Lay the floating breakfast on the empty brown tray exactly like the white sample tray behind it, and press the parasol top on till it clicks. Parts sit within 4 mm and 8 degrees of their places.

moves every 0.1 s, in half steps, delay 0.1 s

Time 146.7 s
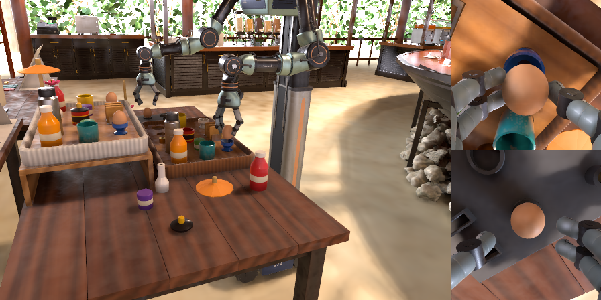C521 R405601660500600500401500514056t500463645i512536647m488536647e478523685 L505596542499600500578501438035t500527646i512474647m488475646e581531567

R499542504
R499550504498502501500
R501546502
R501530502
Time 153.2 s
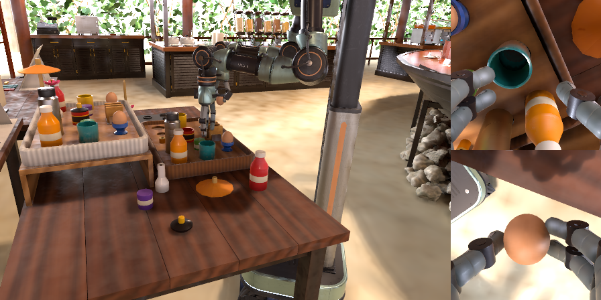C521 R496593657499600500428500569035t500474646i512525647m488526647e576534635 L487587519500600500484500401056t500537646i512464647m488464647e560531491

B485550443
B487542451
B489534459
B491526469
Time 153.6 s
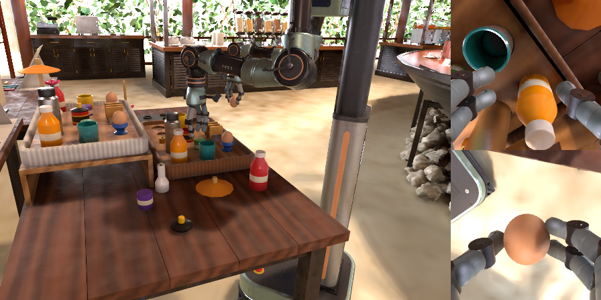C521 R513593648499600500442500581035t500474646i512525647m488526647e587534614 L479587514500600500467500406056t500537646i512464647m488464647e546531475

B494517480
hold
hold
hold
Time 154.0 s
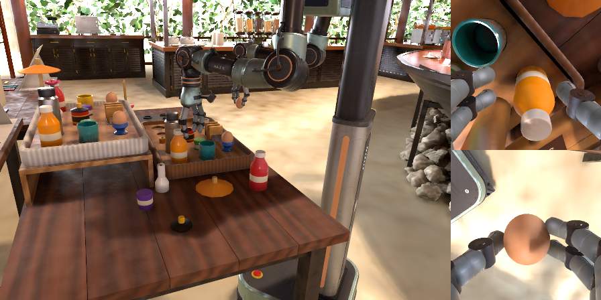C521 R520593644499600500448500586035t500474646i512525647m488526647e590534606 L475587513500600500459500409056t500537646i512464647m488464647e541531469

hold
hold
hold
hold
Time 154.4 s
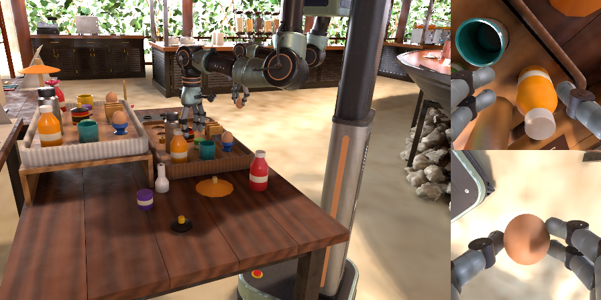C521 R520593645499600500448500586035t500474646i512525647m488526647e590534606 L475587514500600500459500409056t500537646i512464647m488464647e541530469

hold
hold
L512502480t500497500i500503500m500503500
L516506455t500489500i500511500m500510500
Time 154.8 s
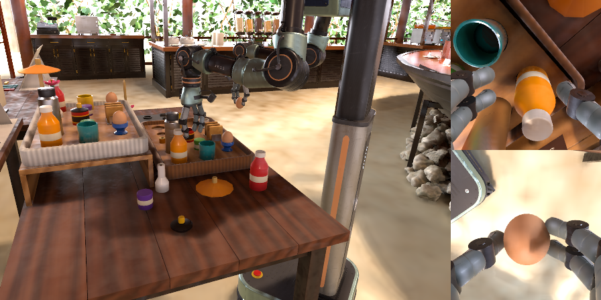C521 R520593645499600500448500586035t500474646i512525647m488526647e590534606 L475587513500600500459500409056t500537646i512464647m488464647e541530469

L510512424t500496499i500503499m500503499
L493514403t500497500i500503500m500502500
L468518396t500499500i500501500m500501500
L445518406t500495500i500505500m500504500
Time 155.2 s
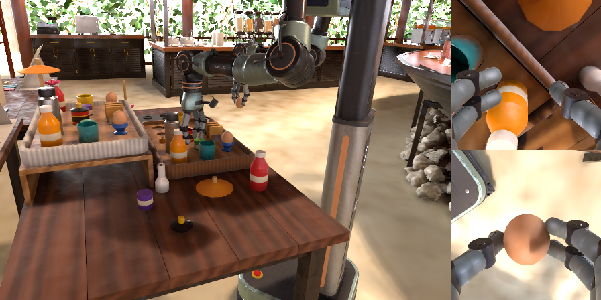C521 R520593645499600500448500586035t500474646i512525647m488526647e590534606 L476590500500600499459500409045t500531645i512469647m488469646e539522452

L426518416500498500500t500497500i500503500m500503500
L419516430m500501500
L431514448t500495499i500504499m500504500
L452512464t500498500i500501500m500501500
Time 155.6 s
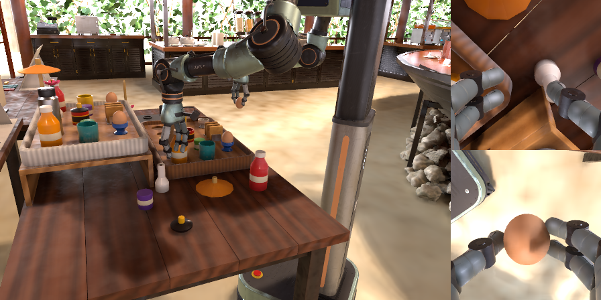C521 R520593644499600500448500586035t500474646i512525647m488526647e590534606 L464593484501600500460500408039t500528646i512472647m488472646e527513442

L476508481t500495499i500504499m500503499
Rt500506497i500496499m500496499 Lt500501500i500500501m500501500
hold
hold
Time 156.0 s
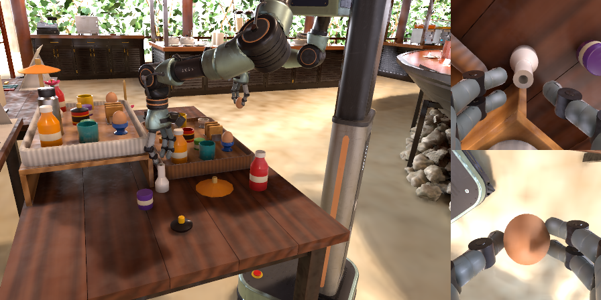C521 R520593645499600500448500586035t500474646i512525647m488526647e590534606 L455596477501600500460500408033t500524645i512475646m488474646e523513444

hold
Li500500499
L502508501
L502524501
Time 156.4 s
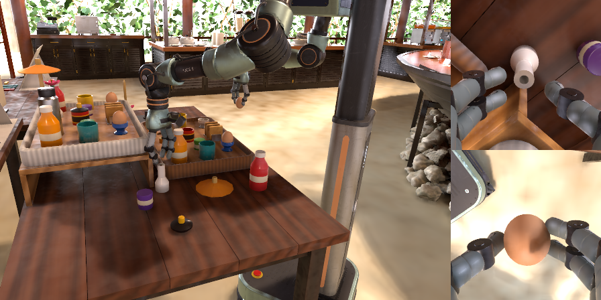C521 R520593645499600500448500586035t500474645i512525647m488526647e590534606 L455596477500600500460500408035t500526645i512474647m488475646e523513444

L502538501
L502540501501500502500
L502530501
L502514501
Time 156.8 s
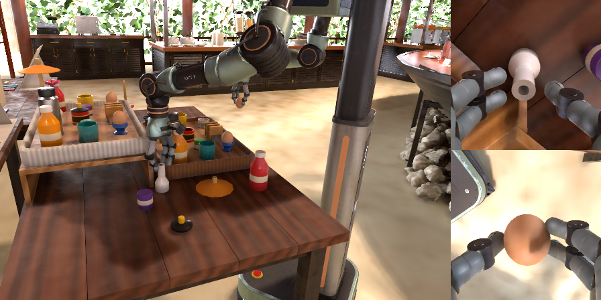C521 R520593645499600500448500586035t500474644i512525647m488526647e590534606 L455603477500600500460500408035t500526645i512474646m488475646e524517448

hold
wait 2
Lt500496500i500504500m500504500
hold
Lt500496500i500504500m500504500
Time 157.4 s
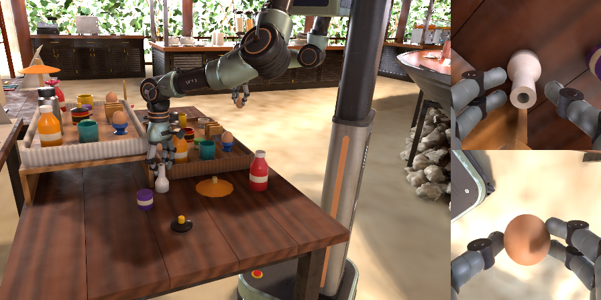C521 R520593645499600500448500586035t500474644i512525647m488526647e590534606 L455605477500600500460500408034t500526645i512475646m488475646e524518449

Lt500496500i500504500m500504500
Lt500496500i500504500m500504500
Lt500496500i500504500m500504500
Lt500496500i500504500m500504500
Lt500496500i500504500m500504500
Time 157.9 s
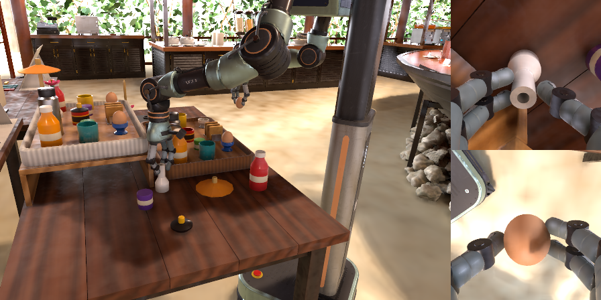C521 R520593645499600500448500586035t500474644i512525647m488526647e590534606 L455605477500600500460500408019t500518645i512482646m488482646e524518449

Lt500496500i500504500m500504500
Lt500499500i500504500m500505500
Lt500501500i500504500m500499500
Lt500498499i500501499m500501499
Lt500494498i500502499m500503499
Li500501499m500504499
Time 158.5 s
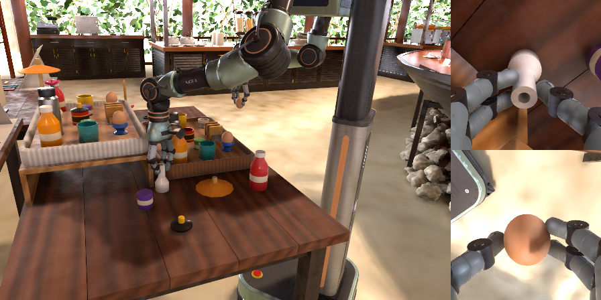C521 R520593645499600500448500586035t500474644i512525647m488526647e590534606 L455605477500600500460500408015t500517645i512486647m488484647e524518449

L504486501t500497499i500501500m500502499
L509468505500498500500t500497499m500502499
L525446509500492500500i500502499m500503499
L547428517500484500500i500503499
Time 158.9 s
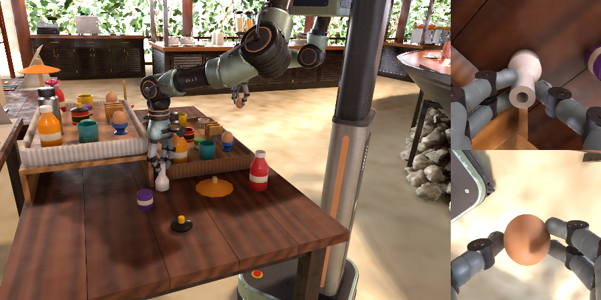C521 R520593645499600500448500586035t500474644i512525647m488526647e590534606 L456603478500600500461500408014t500515645i512485647m488484646e525516448

L564416526500478500500
L568410533500472500500t500496499i500503499m500504499
L555408536500468500500
L538404537501464498500
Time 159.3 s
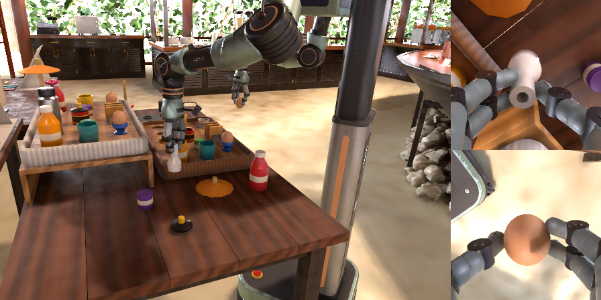C521 R520593644499600500448500586035t500474644i512525647m488526647e590534606 L466587482499600500474500403014t500515645i512485646m488485646e527505435

Rt500505499m500495499 L509408536501464498500t500495499i500504499
L480410534501462498500t500495498
L451418528501462498500
L427424524500464500500
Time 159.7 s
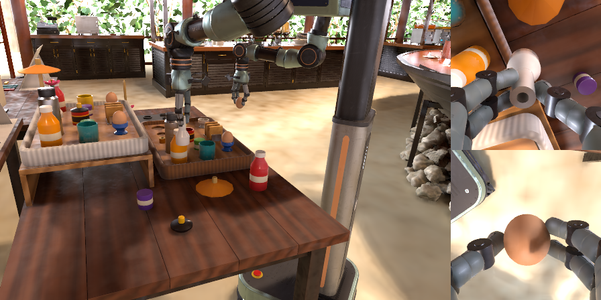C521 R520593645499600500448500586035t500474645i512525647m488526647e590534606 L469569489499600499499499400013t500515645i512485646m488485646e518492429

L416438519500468500500
L417456515500474500500
L435476511500480500500
L463496507
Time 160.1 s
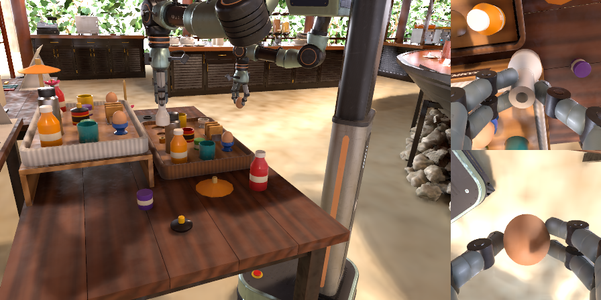C521 R520593645499600500448500586035t500473645i512525647m488526647e590534606 L453556493500600500522500402013t500515645i512485646m488485646e510500438

L487506503499496502500
L498504499
hold
hold
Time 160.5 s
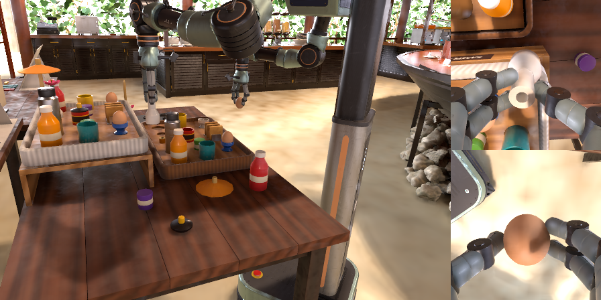C521 R520593645499600500448500586035t500473645i512525647m488526647e590534606 L447557494500600500527500404013t500515645i512485646m488485647e508505444

hold
B500500495
B500499481
B499499463
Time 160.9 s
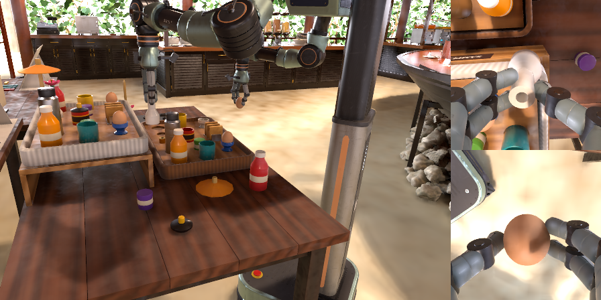C521 R520593645499600500448500586035t500473645i512525647m488526647e590534606 L447557494500600500527500404013t500515645i512485646m488485646e508506444

B498498450
B498498449
B499499461
B500500479
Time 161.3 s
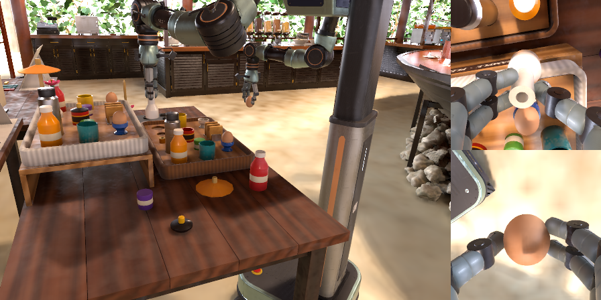C521 R534593652499600500459500591035t500473645i512525647m488526647e599534606 L443557512500600500515500401013t500515645i512485646m488485647e498506455

hold
hold
hold
hold
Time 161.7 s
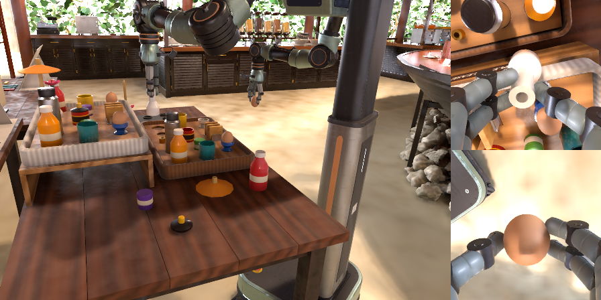C521 R539593654499600500463500593035t500473645i512525647m488526647e602534605 L442557518500600500511500401013t500515645i512485646m488485647e495506458

hold
L504480509
L501468521
L498472547
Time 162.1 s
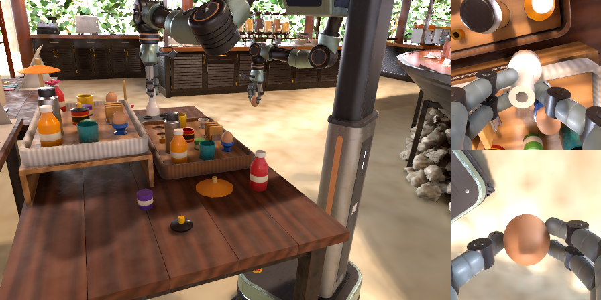C521 R539593654499600500463500593035t500473645i512525647m488526647e602534605 L443556518500600500511500401013t500515645i512485646m488485647e495506458

L496486576
L495504596
L495518609
L497532609
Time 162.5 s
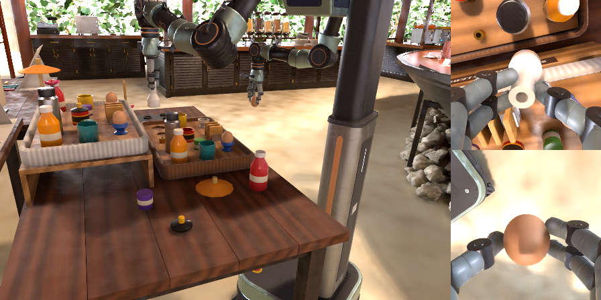C521 R539593654499600500463500593035t500473645i512525647m488526647e602534605 L441553531500600500511500401013t500515645i512485646m488485647e495518477

L496538605
L496546600
L494550598
L495554594
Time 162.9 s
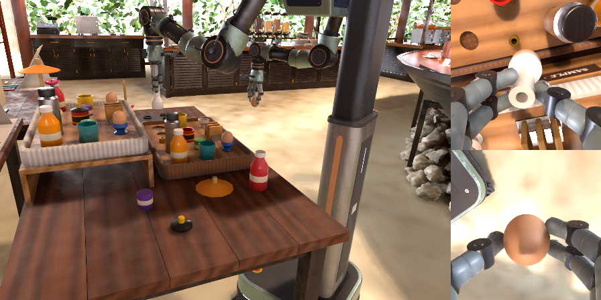C521 R539593654499600500463500593035t500473645i512525647m488526647e602534605 L440561553500600500511499401013t500515645i512485646m488485647e500526506

L494558590501500502500
L495566588
L495570579
L495578565
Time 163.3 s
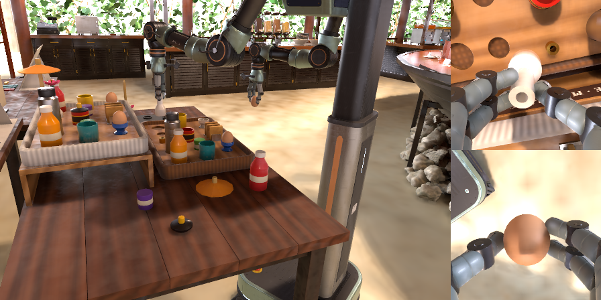C521 R539593654499600500463500593035t500473645i512525647m488526647e602534605 L438572570500600499511499401013t500515645i512485646m488485647e501523524

L497582551
L497574526
L500558508
L499532496
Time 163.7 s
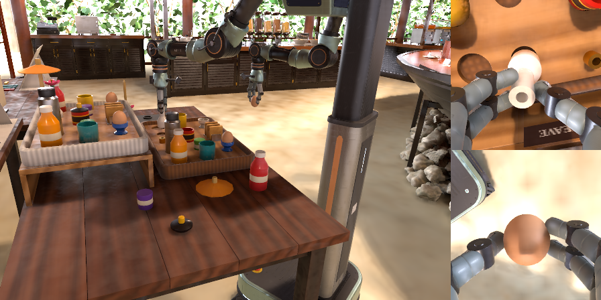C521 R539593654499600500463500593035t500473645i512525647m488526647e602534605 L437590583500600499511499401013t500515645i512485646m488485647e499518534

hold
hold
Lt500497499i500505498m500504499
hold
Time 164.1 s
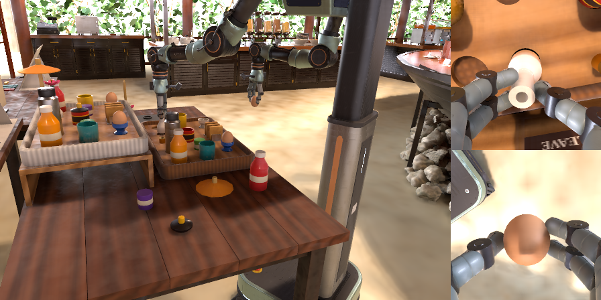C521 R539593654499600500463500593035t500473645i512525647m488526647e602534605 L437594583500600500511500401013t500515645i512485646m488485647e498518535

hold
hold
hold
hold
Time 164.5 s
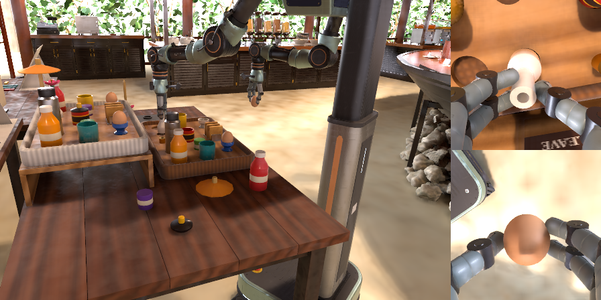C521 R539593654499600500463500593035t500473645i512525647m488526647e602534605 L437594583500600500511500401013t500515645i512486646m488485647e498518535

L501500496
L500502494502500501500
L500506494504500501500
L501508496
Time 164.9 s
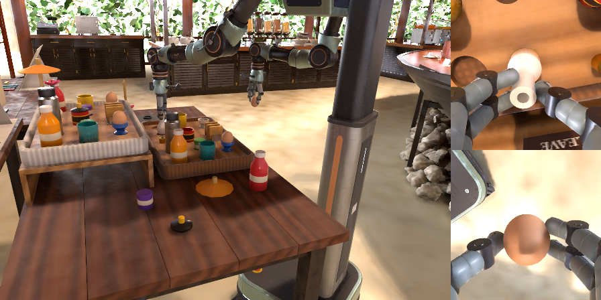C521 R539593654499600500463500593035t500473645i512525647m488526647e602534605 L437595583499600500511500401013t500515645i512486646m488485647e498518534

L502508499
L502506501
L502506499
L502508499
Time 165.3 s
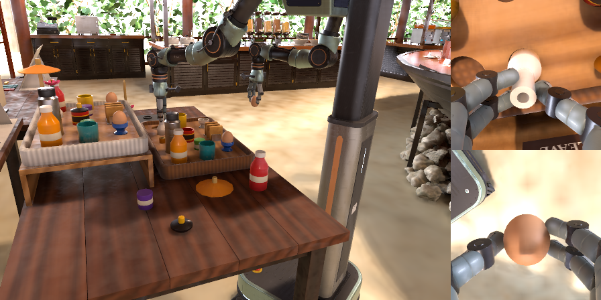C521 R539593654499600500463500593035t500473645i512525647m488526647e602534605 L437597582499600502511502401013t500515645i512486646m488485647e498518534

L502506499
hold
L502498499
hold
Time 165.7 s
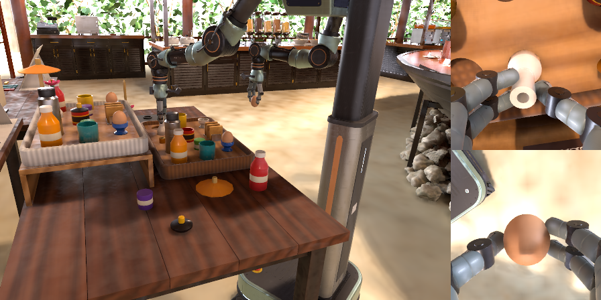C521 R539593654499600500463500593035t500473645i512525647m488526647e602534605 L437599583499600502511502401013t500515645i512486646m488485647e498518534

hold
Lt500498499i500502499m500502499
Lt500499500i500500501m500501500
Lt500502500i500498500m500498500
Lt500503500i500497500m500497500
Lt500504500i500496500m500496500
Lt500508500i500491500m500492500
Lt500508500m500492500
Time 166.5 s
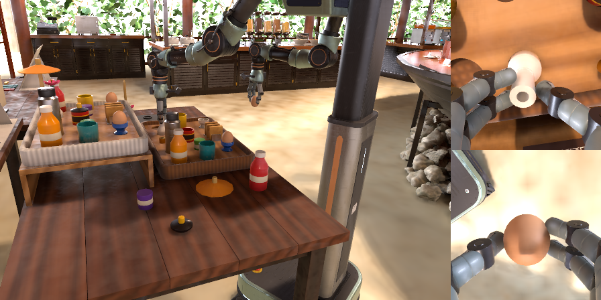C521 R539593654499600500463500593035t500473645i512525647m488526647e602534605 L437599583499600502511502401017t500518645i512484646m488484647e498518534

hold
Li500497500
hold
L502486499m500499500
